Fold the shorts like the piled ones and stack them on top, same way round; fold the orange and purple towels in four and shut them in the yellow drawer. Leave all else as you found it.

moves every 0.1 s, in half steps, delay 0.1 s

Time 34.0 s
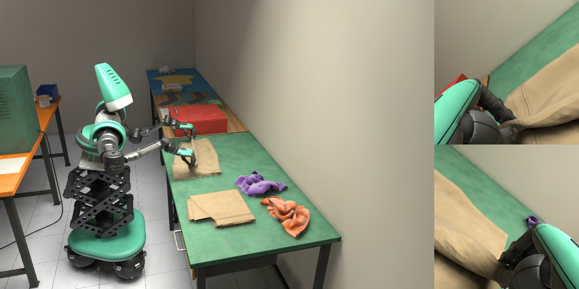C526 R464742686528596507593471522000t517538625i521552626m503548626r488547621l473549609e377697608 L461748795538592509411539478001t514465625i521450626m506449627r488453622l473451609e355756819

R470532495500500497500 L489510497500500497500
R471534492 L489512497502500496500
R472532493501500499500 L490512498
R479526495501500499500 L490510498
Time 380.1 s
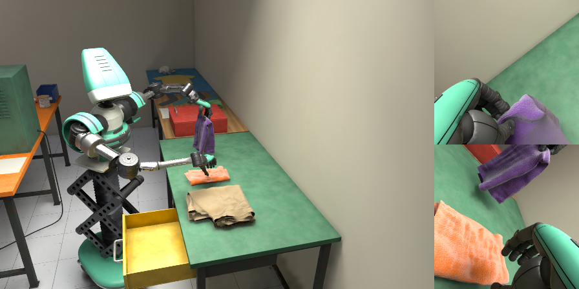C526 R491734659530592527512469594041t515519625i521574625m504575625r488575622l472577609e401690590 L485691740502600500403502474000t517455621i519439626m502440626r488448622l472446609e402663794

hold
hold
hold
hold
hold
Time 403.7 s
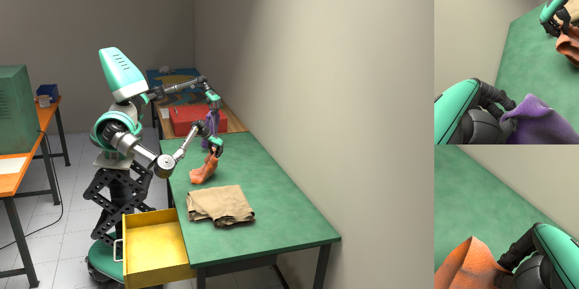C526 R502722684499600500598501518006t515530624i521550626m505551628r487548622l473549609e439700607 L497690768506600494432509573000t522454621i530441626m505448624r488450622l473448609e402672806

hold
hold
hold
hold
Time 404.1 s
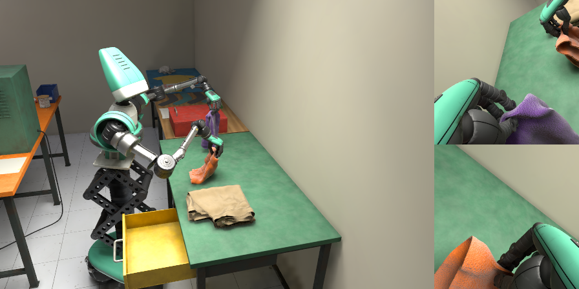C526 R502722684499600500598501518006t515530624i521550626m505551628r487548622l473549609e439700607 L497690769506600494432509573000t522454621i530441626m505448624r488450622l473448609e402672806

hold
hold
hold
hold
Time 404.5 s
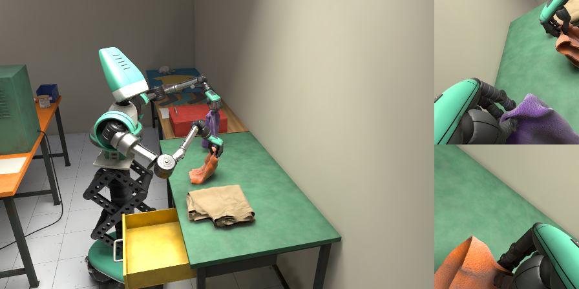C526 R502722684499600500598501518006t515530624i521550626m505551628r487548622l473549609e439700607 L497690769506600494432509573000t522454621i530441626m505448624r488450622l473448609e402672806

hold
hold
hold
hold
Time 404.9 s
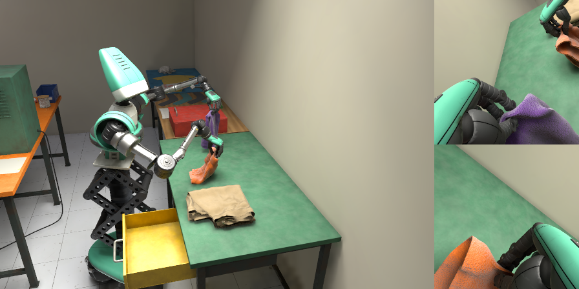C526 R502722684499600500598501518006t515530624i521550626m505551628r487548622l473549609e439700607 L497690769506600494432509573000t522454621i530441626m505448624r488450622l473448609e402672806

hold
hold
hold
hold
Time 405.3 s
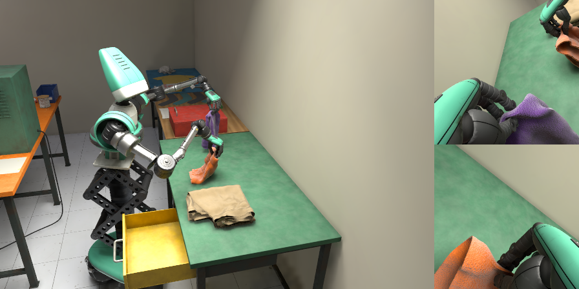C526 R502722684499600500598501518006t515530624i521550626m505551628r487548622l473549609e439700607 L497690769506600494432509573000t522454621i530441626m505448624r488450622l473448609e402672806

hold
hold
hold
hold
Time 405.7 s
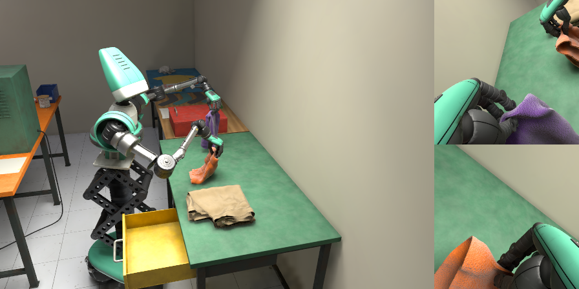C526 R502722684499600500598501518006t515530624i521550626m505551628r487548622l473549609e439700607 L497690769506600494432509573000t522454621i530441626m505448624r488450622l473448609e402672806

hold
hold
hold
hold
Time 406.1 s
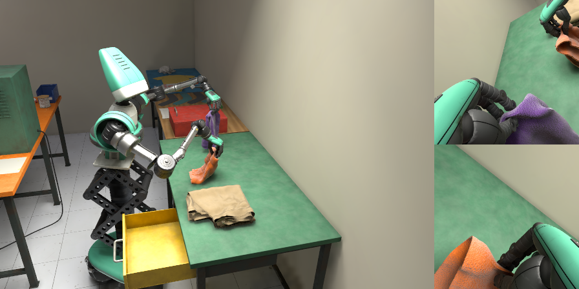C526 R502722684499600500598501518006t515530624i521550626m505551628r487548622l473549609e439700607 L497690769506600494432509573000t522454621i530441626m505448624r488450622l473448609e402672806

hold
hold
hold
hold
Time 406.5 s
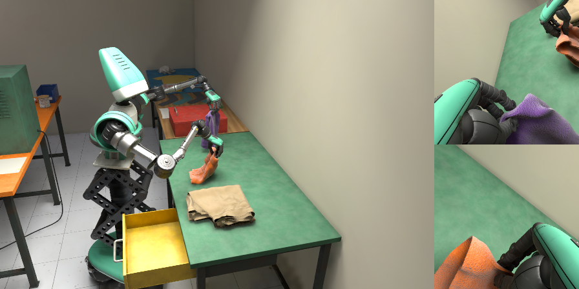C526 R502722684499600500598501518006t515530624i521550626m505551628r487548622l473549609e439700607 L497690769506600494432509573000t522454621i530441626m505448624r488450622l473448609e402672806

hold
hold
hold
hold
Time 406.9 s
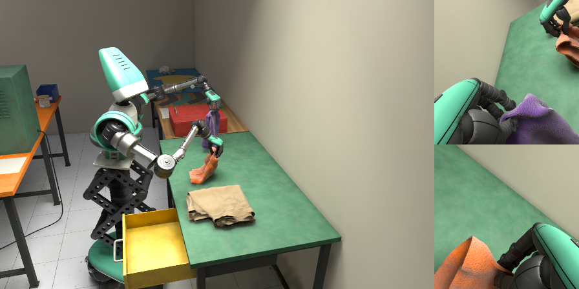C526 R502722684499600500598501518006t515530624i521550626m505551628r487548622l473549609e439700607 L497690769506600494432509573000t522454621i530441626m505448624r488450622l473448609e402672806

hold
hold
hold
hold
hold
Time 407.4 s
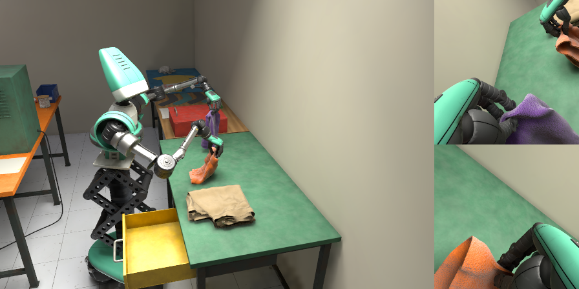C526 R502722684499600500598501518006t515530624i521550626m505551628r487548622l473549609e439700607 L497690769506600494432509573000t522454621i530441626m505448624r488450622l473448609e402672806

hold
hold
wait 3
R493488498
R486476497
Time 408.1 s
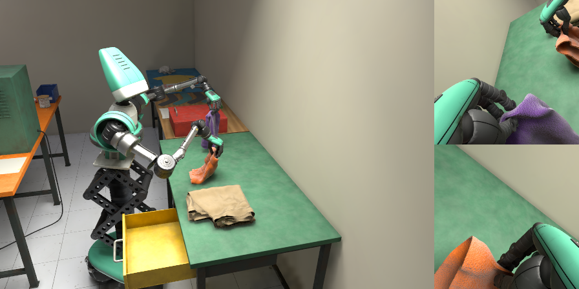C526 R501722684499600500598501518006t515530624i521550626m505551628r487548622l473549609e439700607 L497690769506600494432509573000t522454621i530441626m505448624r488450622l473448609e402672806

R480466497
R476462495e505484490
R475458494
R476458492
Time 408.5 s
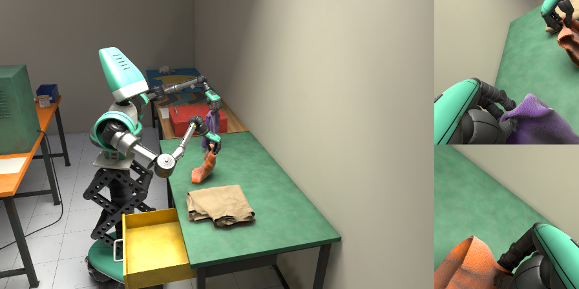C526 R496714683500600500598500518006t515530624i521551626m505551628r487548622l473549609e440697605 L497690769506600494432509573000t522454621i530441626m505448624r488450622l473448609e402672806

R479458492
R480456491499502499500
R480456491500506497500
R480456491500508497500
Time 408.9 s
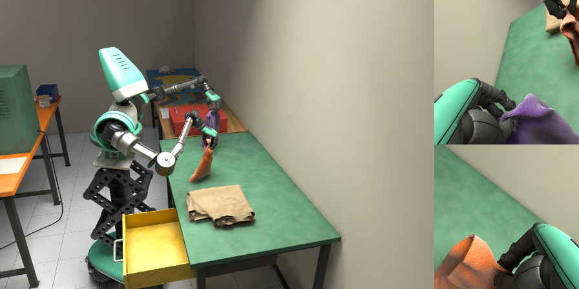C526 R493706681501600500599499517006t515530624i521551626m505551628r487548622l473549609e441695604 L497690769506600494432509573000t522454621i530441626m505448624r488450622l473448609e402672806

R481456488500508500500
R482454487500508500500
R485454487500510497500e510468493
R485456487500508497500e510456485
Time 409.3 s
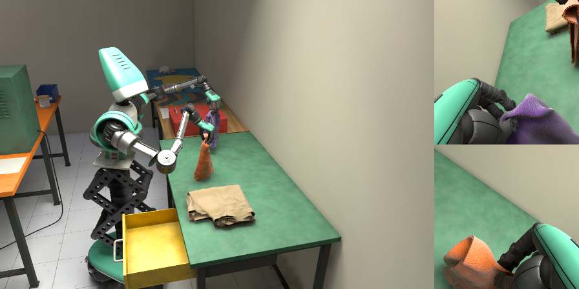C526 R489696679502600500599498510006t515530624i521551626m505551628r487548622l473549609e443690604 L497690769506600494432509573000t522454621i530441626m505448624r488450622l473448609e402672806

R489464488500506497500e508460485
R493476490500506500500e505472490
R496488496
hold
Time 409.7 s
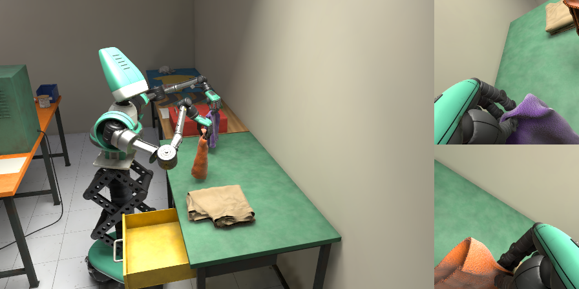C526 R487690676503600500600497505006t514530624i521550626m505551628r487548622l473549609e444684602 L497689768506600494432509573000t522454621i530441626m505448624r488450622l473448609e402672806

hold
hold
hold
hold
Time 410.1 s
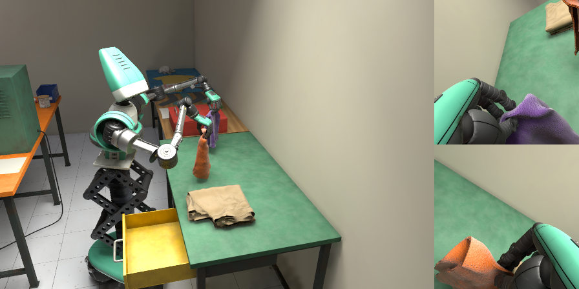C526 R487690677503600500600497505006t514530624i521550626m505551628r487548622l473549609e444684602 L497690769506600494432509573000t522454621i530441626m505448624r488450622l473448609e402672806

hold
hold
hold
hold
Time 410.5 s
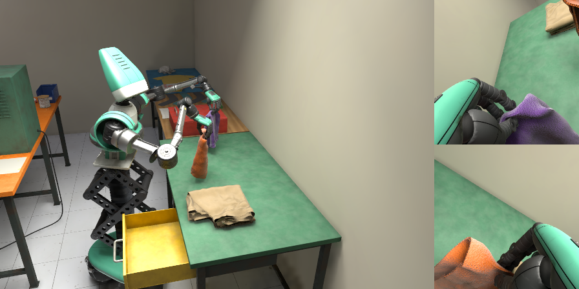C526 R487690677503600500600497505006t514530624i521550626m505551628r487548622l473549609e444684602 L497690769506600494432509573000t522454621i530441626m505448624r488450622l473448609e402672806

hold
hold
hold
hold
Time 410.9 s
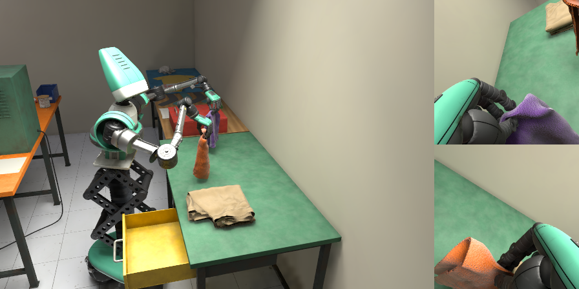C526 R487690677503600500600497505006t514530624i521550626m505551628r487548622l473549609e444684602 L497690769506600494432509573000t522454621i530441626m505448624r488450622l473448609e402672806

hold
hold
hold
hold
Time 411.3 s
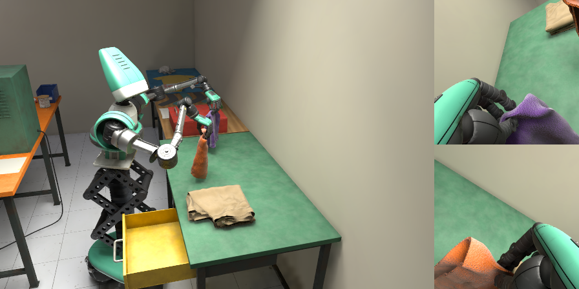C526 R487690677503600500600497505006t514530624i521550626m505551628r487548622l473549609e444684602 L497690769506600494432509573000t522454621i530441626m505448624r488450622l473448609e402672806

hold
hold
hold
B498499500
